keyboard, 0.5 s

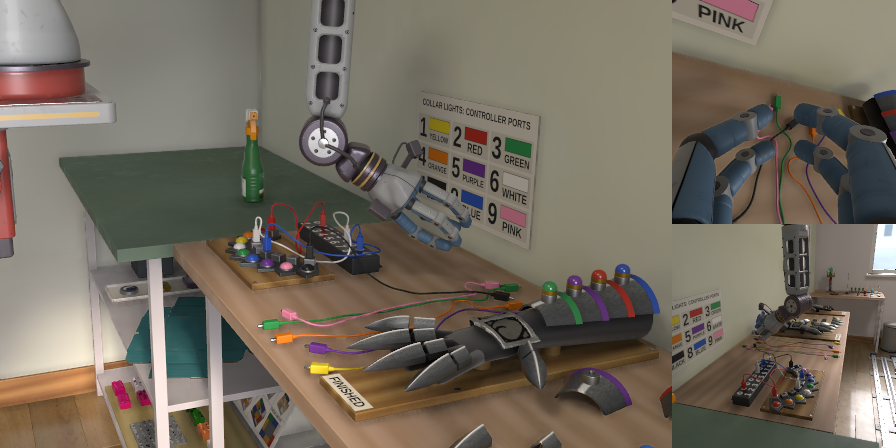R 190 354 1253, 82 57 -2, 31 -47 -83, 17, tips 18 -17 147, 18 16 146, -18 16 147, -18 -17 147. Base. Camera 451, 0 26 96, 100 -1 0

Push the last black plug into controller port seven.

> d39 f26 s20 i22 e23 l10
